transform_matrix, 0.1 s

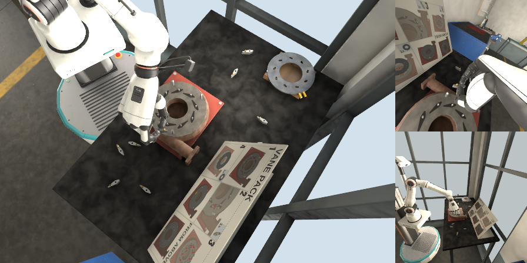R 652 102 96, 24 4 -97, 51 -85 9, 0, tips 25 51 154, 26 79 157, 9 64 89, -15 61 80, -31 60 73. Base. Camera 940 62 881, -27 17 -95, 54 84 0
matrix: 0.824 0.511 0.243 0.652 0.517 -0.855 0.044 0.102 0.230 0.089 -0.969 0.096; gripper: 0.000; thumb: 0.025 0.051 0.154; index: 0.026 0.079 0.157; middle: 0.009 0.064 0.089; ring: -0.015 0.061 0.080; little: -0.031 0.060 0.073
base: 0.000 0.000 0.000

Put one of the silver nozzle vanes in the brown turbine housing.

matrix: 0.793 0.563 0.231 0.633 0.566 -0.822 0.060 0.131 0.224 0.083 -0.971 0.090; thumb: 0.025 0.056 0.152; index: 0.027 0.073 0.154; middle: 0.009 0.064 0.090; ring: -0.014 0.061 0.080
